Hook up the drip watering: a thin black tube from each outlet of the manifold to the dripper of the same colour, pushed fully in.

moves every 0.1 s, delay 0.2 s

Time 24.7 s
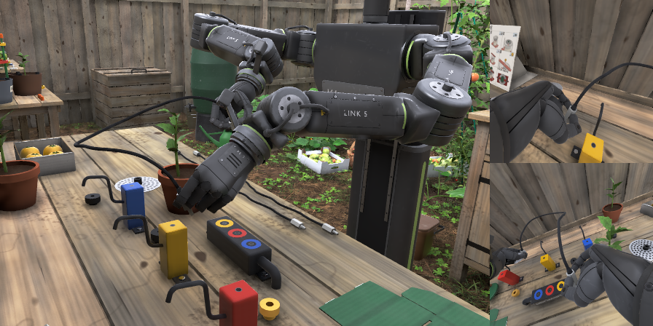C518 R499548448519558421403525495002t515529590i515549591m505538552r492536547l482535543e479505551 L480560391433572516524501597003t515471590i515451591m505462552r491463546l481464543e586533433

R490546469491501510500e519584486 L497506505502498515500
R486545473494501509500e522576490 L497505505502499514500
R484537480e520553493 L497505505502499511500
R486529485498501504500e518539495 L498504505502499509500
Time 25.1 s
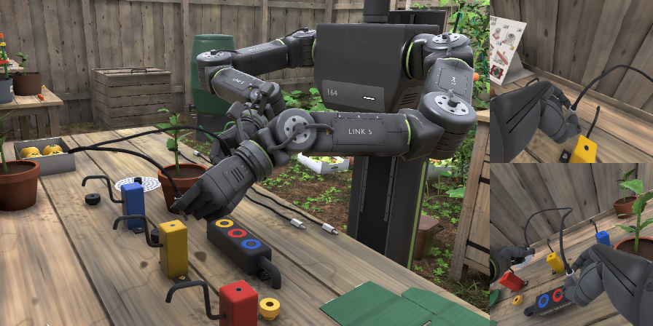C518 R497564435514549414401514493002t515529590i515549591m505538552r492536547l482535543e483529543 L479562392421560516522503598003t515471590i515451591m505462552r491463546l481464543e589539434

R489520491e514528497 L498503505502499507500
R491513495e510518498 L499502504
R495507498 L500502503501500503500
R497503499500500501500t501516491i504484489 L500500502
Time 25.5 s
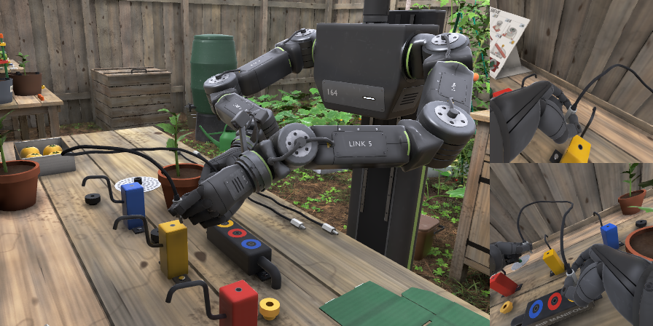C518 R493573430511548413401510493002t515529590i515549591m505538552r492536547l482535543e489544541 L477564393415551516520503598003t515471590i515451591m505462552r491463546l481464543e590544435

R499501501t500511495i502488493r499501499
Rt499508496i502490494
hold
Rt500509496r500500501
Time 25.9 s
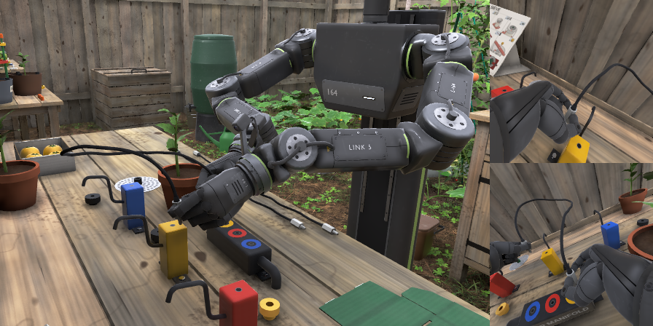C518 R492575429511548413401510493002t515529590i516549592m505538552r491536546l482535543e491546541 L477564393414549517521503598003t515471590i515451591m505462552r491463546l481464543e590545436

hold
hold
hold
R499499501
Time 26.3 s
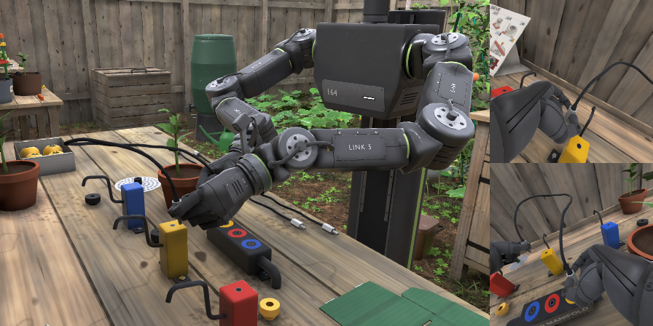C518 R492575429511548413401509493003t514528590i515549591m505538552r491536547l482535543e491546541 L477564393414549517520503598003t515471590i515451591m505462552r491463546l481464543e590545436

hold
hold
hold
hold
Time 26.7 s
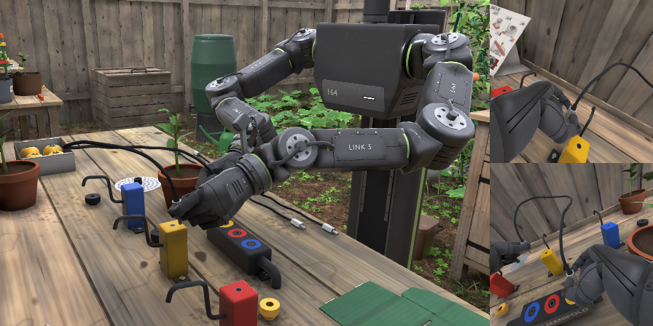C518 R492575429511548413401509493003t514528590i515549591m505538552r491537547l482535543e491546541 L477564393414549517520503598003t515471590i515451591m505462552r491463546l481464543e590545436

L498501508
L494502515
L491504520
L490505522
L491507520
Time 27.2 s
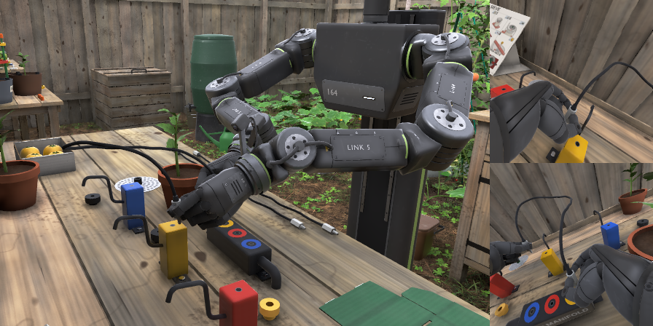C518 R492575429511548413401509493003t514528590i515549591m505538552r491537547l482535543e491546541 L477565394414549517520503598003t515471590i515451591m505462552r491463546l481464543e590546436

L494508516
L496508511
L498507506
L500506502
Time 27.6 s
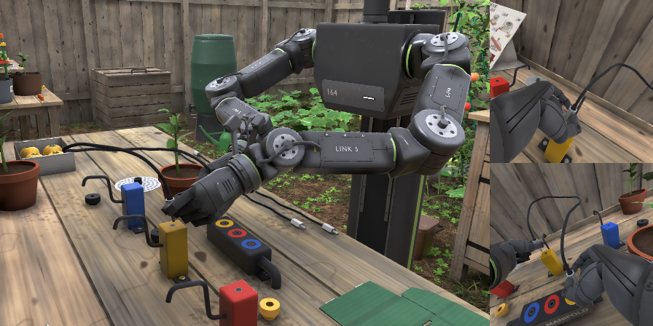C518 R492575429511548413401509493003t514528590i515549591m505538552r491537547l482535543e491546541 L473567401414549516520503598003t515471590i515451591m505462552r491463546l481464543e588549439

L501505501500500501500
L502505501499500506500
L503504501498500511500
L502504502498500510500t500490495i502510494
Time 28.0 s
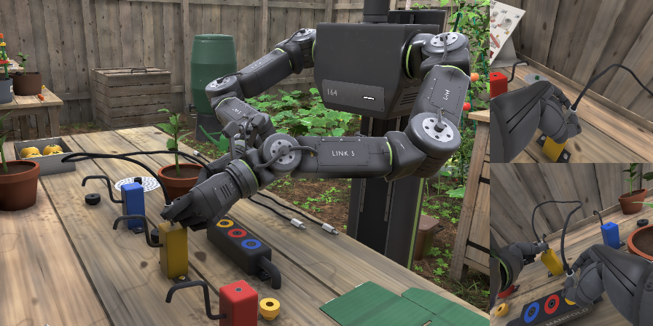C518 R492575429511548413401509493003t514528590i515549591m505538552r491537547l482535543e491546541 L473569402414549517520503598003t515471590i515451591m505462552r491463546l481464543e587550440

L501504503t500488493i503512493
L501503504t500486492i503514492
L502503504500500500500t501484491i504516490
L502503502t501483490i504517488
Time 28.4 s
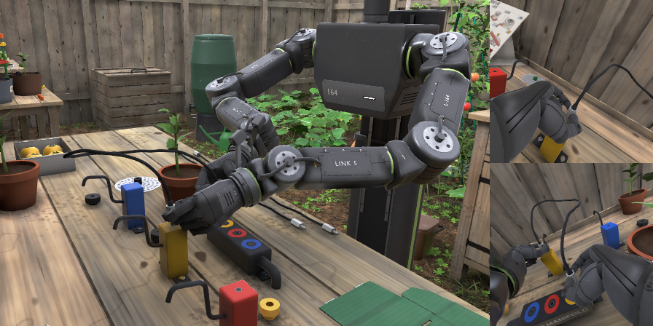C518 R492575429511548413401509493003t514528590i515549591m505538552r491537547l482535543e491546541 L473570402410540516520506598003t515471590i515451591m505462552r491463546l481464543e588555442

L502502500500500499500t502481489i504519486
L501502499
L500502499i504519486
L500502500
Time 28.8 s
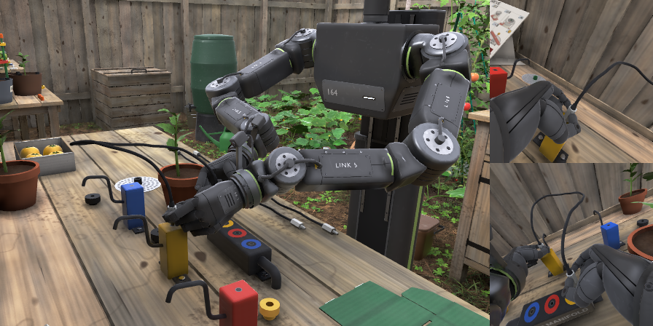C518 R492575429511548413401509493003t514528590i515549591m505538552r491537547l482535543e491546541 L473570402410540516520507598002t514470589i515450591m505462552r491463546l481464543e589556442

L500502501
hold
R501499501
L501502501
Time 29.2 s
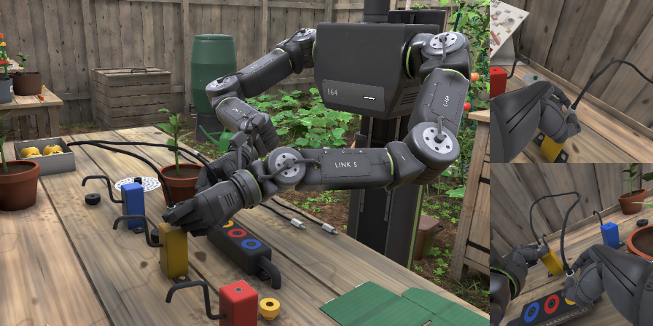C518 R492575429511548413401509493003t514528590i515549591m505538552r491537547l482535543e491546541 L473571402410541516520507598002t514470589i516450591m505462552r491463546l481464543e588555442

hold
hold
hold
L501501501t501490496i502511494
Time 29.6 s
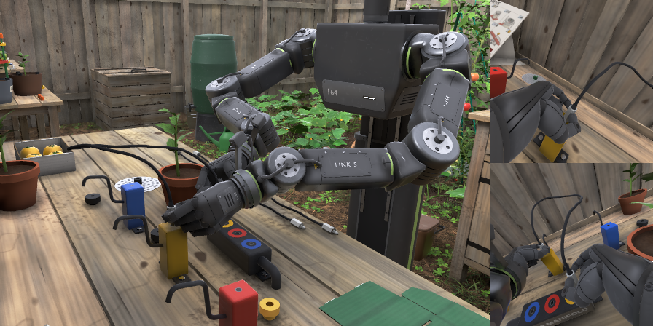C518 R492575429511548413401509493003t514528590i515549591m505538552r491537547l482535543e491546541 L473571402410541516520507598002t514470589i516450591m505462552r491463546l481464543e588555442

L501500502t500501500i500501500
Li500499500
L500499501t499502500i498498500
L501494500501500500500i499498500
L502489499503500499500t499502500i499498500e500488492
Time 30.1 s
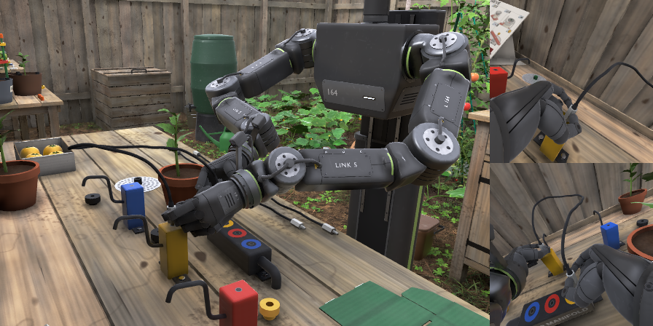C518 R492575429511548413401509493003t514528590i515549591m505538552r491537547l482535543e491546541 L473571402410541516520506598004t515472590i516449592m505462552r491463546l481464543e589555442

L503484498505500499500t500504500i499497499
L503484498505500499500
L502488499504500499500t501502500i500498500m500501502r500500501l500500501
Lt500501500m500501505r500501503l501503503
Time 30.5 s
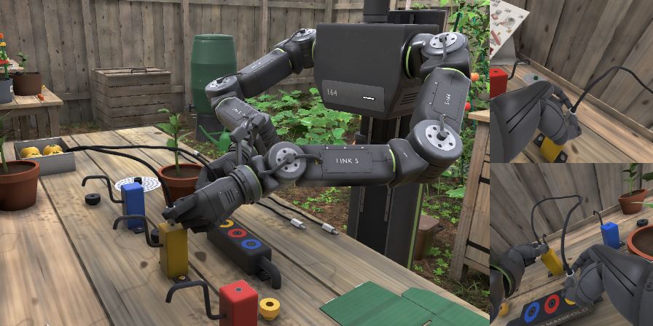C518 R492575429511548413401509493003t514528590i515549591m505538552r491537547l482535543e491546541 L473568402410541517520503598008t514474590i515447592m505462552r491463546l481464543e589553440

Li500499500r500502506l500501503
Lt500501501m500500505r500503505l501502504
Lm500500505r500501504l501501503
Lr500501504l501501503
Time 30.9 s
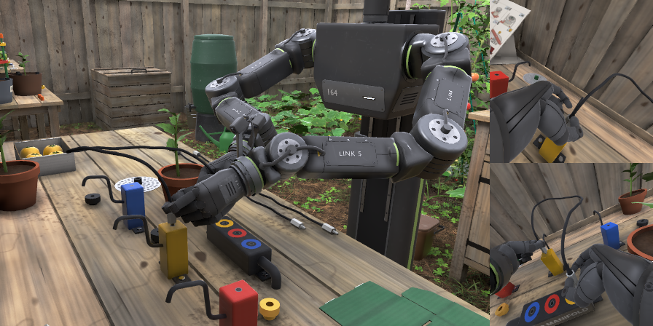C518 R492575429511548413401509493003t514528590i515549591m505538552r491537547l482535543e491546541 L474566401411541518520500598010t514476590i515445591m505463556r492465549l482466545e590551439

Lm500501503r500500502
Rt502510496 Lr500500502
Ll500500501
Lt500497500i500502501
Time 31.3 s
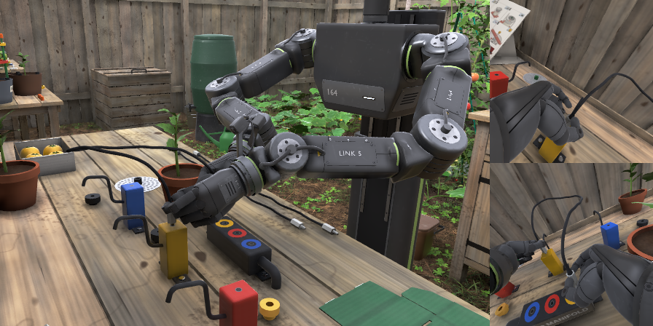C518 R492575429511548413401509493003t514528590i515549591m505538552r491537547l482535543e491546541 L474566401411541519520500598011t514477591i515444591m505463561r492466555l482467549e590551439

L499500502499500500500t500495500i500504501
L498500502i500505500
Li500505500
Li500505500
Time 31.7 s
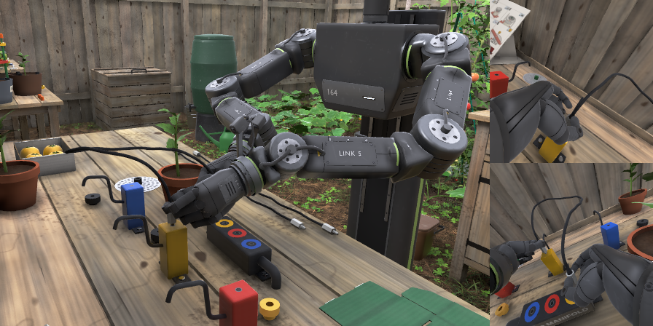C518 R492575429511548413401509493003t515528590i515549591m505538552r491537547l482535543e491546541 L474566401411541518520500598008t514475591i515446592m505464562r492466556l482467550e590551439

Lt500499500i501505500
Lt500498500i501505500
L501500501t500497500i501505500
L502502501t500496500i500505500
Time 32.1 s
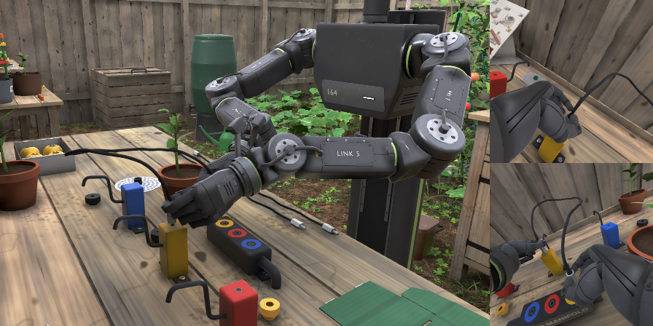C518 R492575429511548413401509493003t515528590i515549591m505538552r491537547l482535543e491546541 L473566401411541518520501598001t515472591i515452592m505464562r492466556l482467550e589551439

L502505501t500500499i500502499
L501508501t501492496i502508495m500500499r500500499l500500499
L500510501t501484490i503515489m500500497r500500497l501500498
L499510501t502478486i503519484
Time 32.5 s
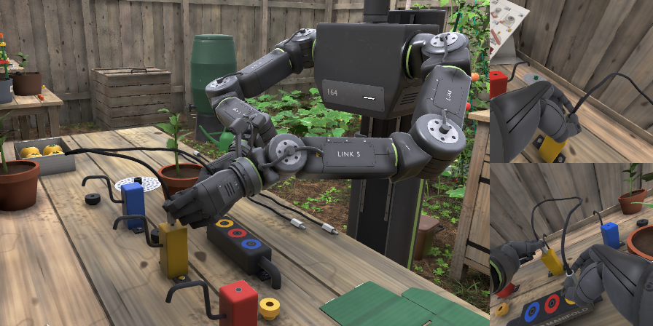C518 R492575429511548413401509493003t515528590i515549591m505538552r491537547l482535543e491546541 L473566401411541518520501598000t515471591i516455593m505464562r492466556l482467550e589551439

L500510501i501518486m500500497l501500498
L501511501i503519486m500500497r500500498l500500498
L502511500t502480488r500500498
L503511499m500500497r500500498l500500498
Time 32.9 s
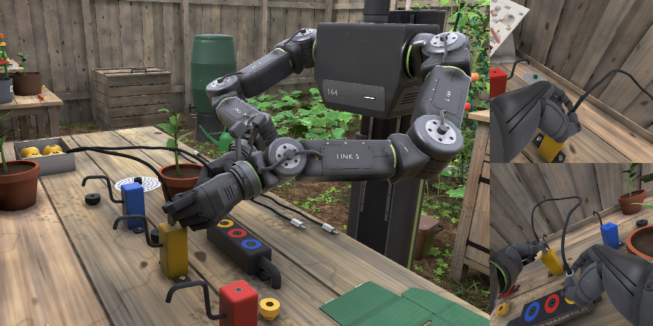C518 R492575429511548413401509493003t515528590i515549591m505538552r491537547l482535543e491546541 L473567402411541518520501598000t516469589i516456591m505464559r492466553l483467548e588552440

L501508498r500500498
hold
L499508500m500500498r500500498l500499498
hold
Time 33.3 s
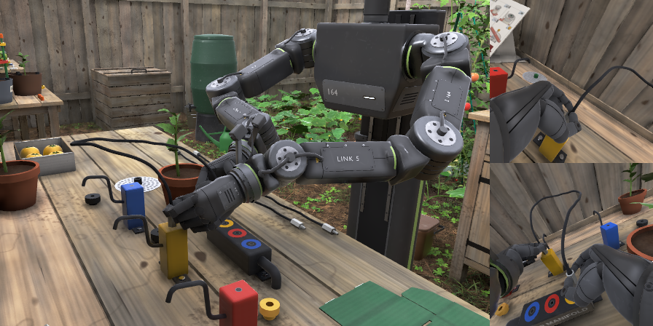C518 R492575429511548413401509493003t515528590i515549591m505538552r491537547l482535543e491546541 L473568402411541518521501598000t516469589i516456591m505464556r492466551l482467545e589552440

L500508501
L501508500m500499499r500499499l500499499
hold
hold
